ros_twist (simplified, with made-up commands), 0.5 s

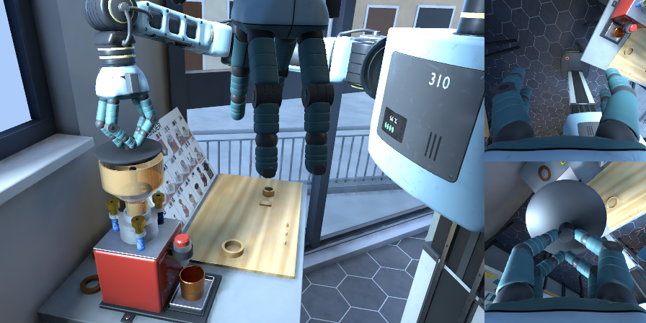R 554 -185 371, -6 9 -99, -85 -52 0, 17, tips 19 -15 131, 19 19 131, -19 5 127, -19 -6 128. L 383 152 506, 0 0 -100, 0 -100 0, 112, tips 19 66 131, 19 -66 131, -19 -66 131, -19 66 131. Base. Camera 460 435 605, -17 -89 -42, -98 17 3

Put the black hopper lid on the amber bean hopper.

right_twist: {linear: {x: -0.003, y: 0.000, z: -0.008}, angular: {x: 0.00, y: 0.00, z: 0.00}}
right_gripper: {position: 0.002}
right_thumb: {thumb_x: 0.000, thumb_y: 0.000, thumb_z: 0.000}
right_index: {index_x: 0.000, index_y: 0.000, index_z: 0.000}
right_middle: {middle_x: 0.000, middle_y: 0.000, middle_z: 0.000}
right_ring: {ring_x: 0.000, ring_y: 0.000, ring_z: 0.000}
left_twist: {linear: {x: 0.000, y: 0.000, z: 0.000}, angular: {x: 0.00, y: 0.00, z: 0.00}}
left_gripper: {position: 0.112}
left_thumb: {thumb_x: 0.000, thumb_y: 0.000, thumb_z: 0.000}
left_index: {index_x: 0.000, index_y: 0.000, index_z: 0.000}
left_middle: {middle_x: 0.000, middle_y: 0.000, middle_z: 0.000}
left_ring: {ring_x: 0.000, ring_y: 0.000, ring_z: 0.000}
cmd_vel: {linear: {x: 0.000, y: 0.000}, angular: {z: 0.000}}
